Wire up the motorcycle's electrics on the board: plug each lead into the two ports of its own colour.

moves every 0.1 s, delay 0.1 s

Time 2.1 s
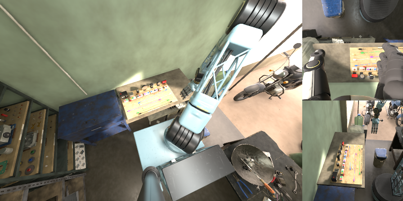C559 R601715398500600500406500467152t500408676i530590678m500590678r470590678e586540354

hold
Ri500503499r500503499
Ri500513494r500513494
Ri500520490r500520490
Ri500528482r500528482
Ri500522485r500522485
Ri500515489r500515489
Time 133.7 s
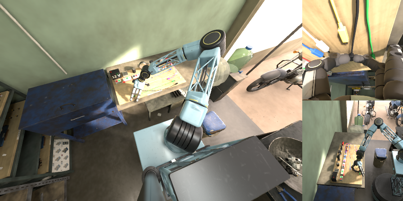C559 R457705399454589496505498400005t500481656i530605672m500510659r470611668e583581384

R500486500t500510495i500501500m500482488r500493504
R500492500t500507497m500487492
R500496500m500487493r500495503
Ri500501499r500495502
hold
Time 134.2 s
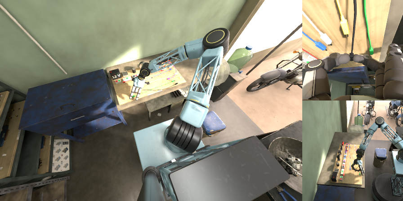C559 R457700399454589496505498400006t500481656i530604673m500510659r470602674e585578382

hold
R501494501500499497500t500507497i500505497r500497501
R503485502501499493500r500496502
R506471503501498486500t500508496m500486491
R510459504501497480500r500498501
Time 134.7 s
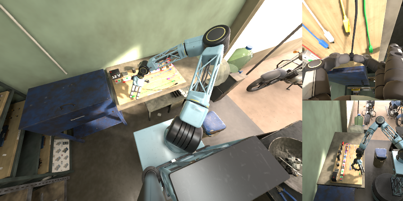C559 R459693400464593496507499400006t500481657i530607671m500510660r470595676e581570380

R513449506502497476500t500510495m500483489
R515443507503497474500t500512494m500480487
R517440507503496474500t500514493m500478485e460454480
R519441507503496475500t500515492m500475483e464461479
R522442508503497476500t500517490m500473480e468464478
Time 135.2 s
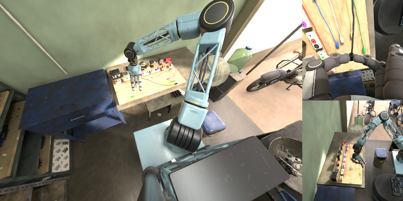C559 R468666403503600500512499401005t500482656i530608671m500510659r470595677e566549372

R524443507503497478500e473468477
R527444508503497480500e479471476
R530446509503498481500e484474475
R532448509503498482500e488476475
R533449509504498483500e492477475
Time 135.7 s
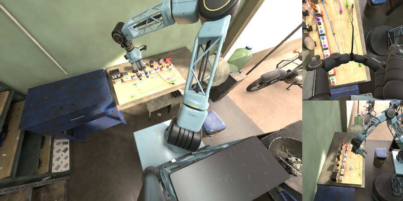C559 R483636408538592506517499402005t500482656i530608671m500510659r470595677e554531359

R535452509504498484500
R536457509503498485500
R534463510503498487500
R532469511503499488500
R531478513502499489500e501496493
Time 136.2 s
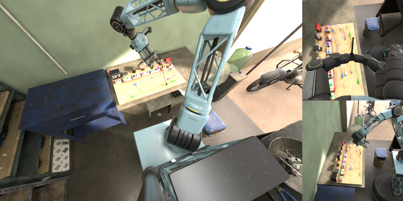C559 R501612413559579513522500402005t500482656i530608671m500510659r470595677e552521345

R527489516502499491500
R523503519502500493500
R518516521501500495500
R512531523501500496500
R509542525501500497500t500513493i500499500m500477484r500498500e500525533
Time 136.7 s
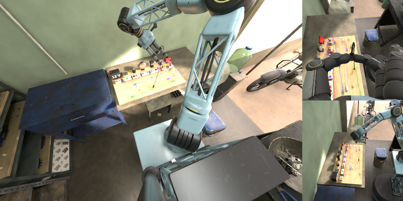C559 R514612423569571515522499403005t500482656i530608671m500510659r470595677e553521346

R505550527501499497500m500477485r500499500e499531539
R505555528501499497500t500514492m500475483e496534540
R505557529502498496500t500516490i500496502m500473480r500501500e494535538
R506556529502498496500i500494503e493537536
R508555530502498496500i500494503e493538534
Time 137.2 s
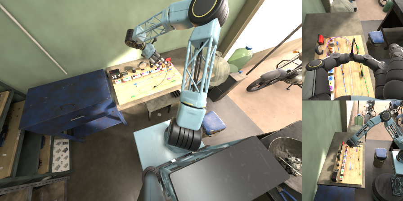C559 R518641438574565517523499403005t500482656i530605672m500510660r470594677e552538366

R510555531502497495500i500495502e492539531
R510553530502497495500i500495502e491539529
R510547529502497495500e492537525
R508529526502497496500i500496502
R505509521502496497500
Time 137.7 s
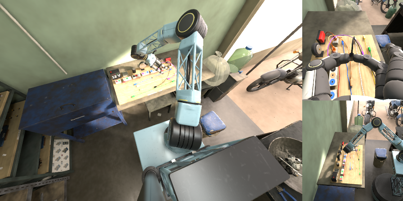C559 R524668454579558521527499404005t500482656i530597675m500510659r470594677e547560383

R500483516502495498500
R496467514501492499500
R491468516500487500500
R487482518499481500500t500513493i500498500m500477484r500499500
R485508519499477498500t500510495i500496501m500481488r500497501
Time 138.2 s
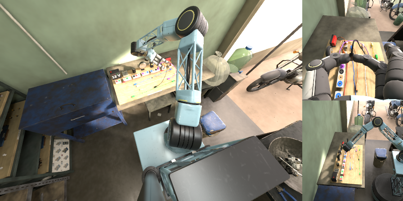C559 R521658464576555535542499409005t500482656i530594677m500510659r470594677e545557382

R486530518500476498500t500511494i500498501m500480487r500499500e506509505
R489549514500478498500t500513493i500501500m500477485e507521512
R493557510500481498500t500515491m500475482r500502499e504527516
R495557505501485498500t500516491i500502499m500473480e501528516
R497549502501488498500e500526514
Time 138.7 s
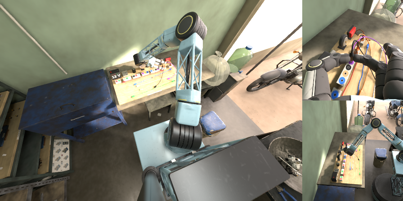C559 R515681473559552562575495434005t500482656i530593677m500510660r470593677e547566387

R499536500500492499500
R500522500500496500500t500516490
R500511500t500515491m500474481
R500504499500499500500t500512494i500497501m500479486r500497501
Rt500508496i500494502m500484490r500494502
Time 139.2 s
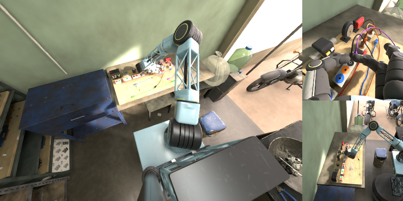C559 R515692473554551567579494440005t500482656i530594676m500510660r470594676e547572390

Rt500506497i500496502m500487492r500497502
Ri500500501r500501500
R500502500i500503499r500503499
R500503500
R499504500
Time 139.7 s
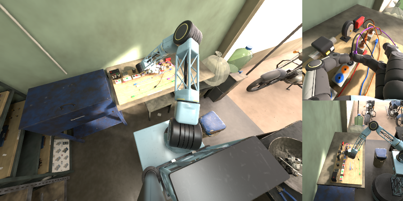C559 R514693473554551567580494440006t500481657i530592678m500510660r470592677e547572390

R499504500i500502499r500502499
R500505500
R500505500
R499504500
R499503500
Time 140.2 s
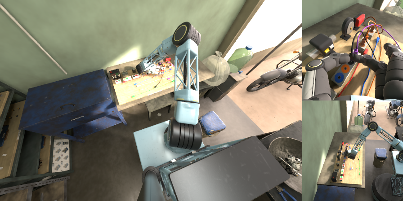C559 R514695473554551567580494440006t500481657i530594677m500510660r470594676e546574391

R500503500
R501503500
R500502500
R500502501
R500503501
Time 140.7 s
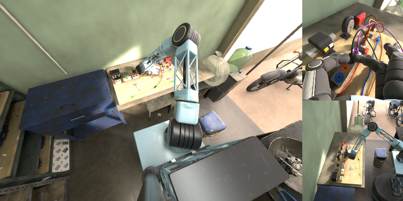C559 R514697473554551567580494440006t500481657i530594677m500510660r470594676e546575391

R500504500
R500504499t500508496m500486491
R500499500t500511495m500482489
hold
hold
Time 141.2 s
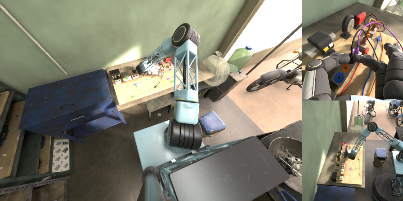C559 R514697473554551567580494440006t500481657i530594677m500510659r470594676e546576392

Rt500511495
hold
hold
R500501500t500508497m500486492r500499500
R500503500r500500501
R500505499t500509496m500484491
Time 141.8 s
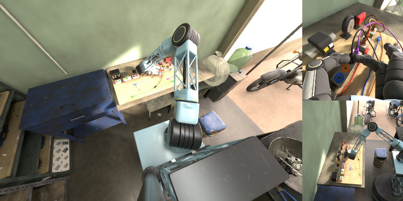C559 R514697473554551567580494440006t500482657i530594677m500511660r470593676e546576392

R500507500t500511495m500481489r500501500
R501508500t500513493m500478486
R501508500t500515492m500476484
R500510500t500516491m500473482
R501511500t500518490m500471479
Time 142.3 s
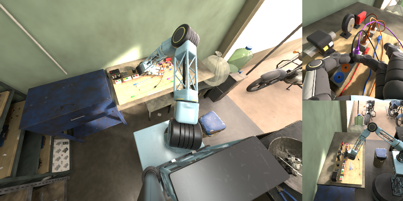C559 R514699474554551567580494440005t500482656i530594677m500511660r470595676e545577392

R501512500500500501500
R501513500
R501514500
R501516500
R500501501500500501500
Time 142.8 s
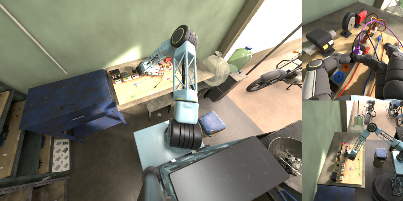C559 R514700474555551567580492441005t500482656i530594677m500511660r470595676e544578393

R501501501
R501502501502501502500
hold
hold
hold
R502501500502501503500
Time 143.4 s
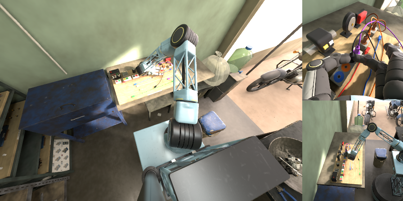C559 R514699473555551567580492441005t500483657i530594677m500511660r470595676e544577392

R502500500i500501499
Rt500513493i500509496m500478485r500508496
R501500500t500504498i500517491m500494495r500519489
Rt500498501i500523487m500506500r500523486
Rt500497501i500520487m500508500r500524485
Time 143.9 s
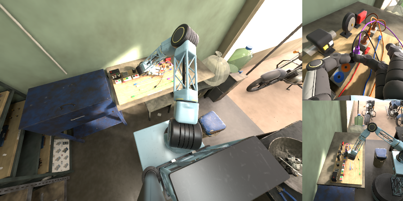C559 R514699473554551567580493441006t500482657i530601673m500511660r470596676e545577392

Rt500496501i500515489m500508500r500516488
Rt500497501i500508493m500505500r500510492
Rm500501500
Ri500503497
R499497499t500501500i500504496
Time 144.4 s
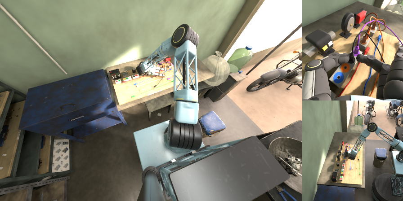C559 R514699473554551567580495440018t500479658i530622660m500520660r470624657e545577392

R499493498t500499500i500504496m500501500
R498488496499500501500m500501500
R497483494499501502500t500498500m500502500
R496477493497502506500m500501500
R496474491494504511500
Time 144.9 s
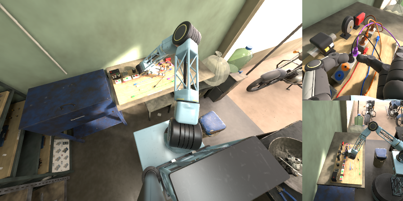C559 R513694471553552566580495440019t500478658i530622660m500520660r470625657e546572390

R498475488491507517500e533475483
R498479485488509522500e541479482
R497486481487511525500e543485482
R496492477486512526500e544493484
R495499474484514525500e543503488
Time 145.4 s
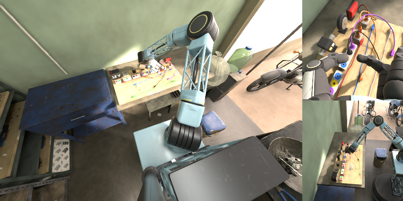C559 R511684463540578549569509429020t500477658i530622660m500521660r470625657e563561381

R496504474483515524500e542511492
R496509476482515523500e541520496
R496511478482515521500e540528499
R498512483482514518500e536533501
R499511489484512516500e529532502
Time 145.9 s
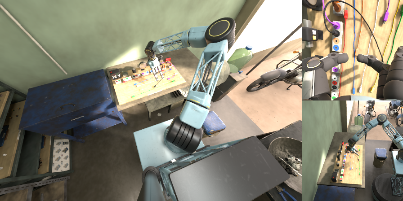C559 R508686449510598515542510410020t500477658i530622660m500521660r470625657e584567377

R499508495488508512500
R500506498492505507500
R500503499
R500501499499501501500
hold
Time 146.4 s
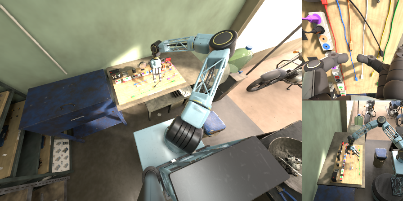C559 R507690445493600496528498404020t500477658i530622660m500521660r470625657e593578378

hold
R501502500499500503500t500501500
R500505501497499507500i500503497m500499500
R500511501495499513500t500502499i500502498m500497499r500499501
R499517501494499518500t500501500i500503497m500499500r500499500
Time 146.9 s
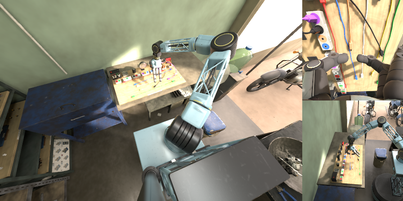C559 R507691446488599494528498404020t500477658i530622660m500521660r470625657e596581378

R500522501494499520500r500499500
R499525501494499518500i500503497r500501500
R498524501495500512500
R499519500498500506500
R500511500500500503500i500503497
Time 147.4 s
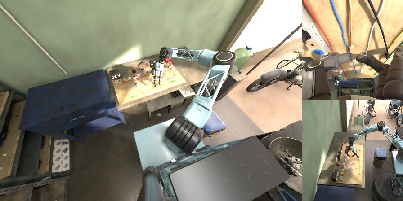C559 R505702445460590483531496405018t500478658i530620661m500519660r470625656e609606376

R500506500500500501500
Ri500505496
Ri500505495
Ri500505495
Ri500505495
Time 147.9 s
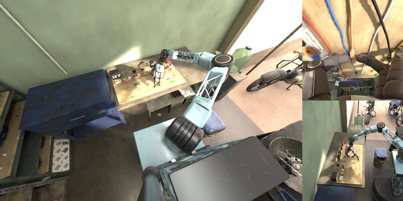C559 R505706446458589483531496405018t500478658i530621660m500519660r470625657e609610377

Rt500502500m500499500
Rt500505500i500504496m500495500
hold
Rt500504500m500495500
Rt500504500m500495500
Rm500495500
Rt500501500m500495500
